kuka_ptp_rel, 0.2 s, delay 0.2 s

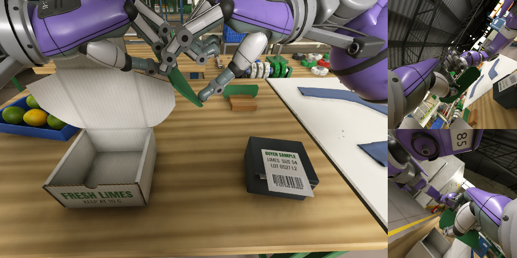R joints 106 56 -44 115 145 -59 -51, 407 -53 264, -2 69 -73, -20 71 68, 36, tips 15 12 124, 15 82 125, 6 43 74, -10 41 65. L joints 119 53 -63 122 118 -26 -37, 462 -28 269, 33 -70 -64, 11 70 -71, 0, tips 15 -38 125, 21 -53 126, 4 -51 126, -12 -48 122. Torso joints 267. Base. Head -12 41. Camera 209 -17 357, 74 -16 -66, -21 -98 0

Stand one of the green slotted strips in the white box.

R: PTP_REL {A1 0.76, A2 0.85, A3 1.37, A4 -1.19, A5 1.43, A6 -2.03, A7 0.42}
R: GRIP(36.7)
L: PTP_REL {A1 0.05, A2 0.00, A3 -0.04, A4 0.03, A5 -0.05, A6 0.03, A7 0.06}
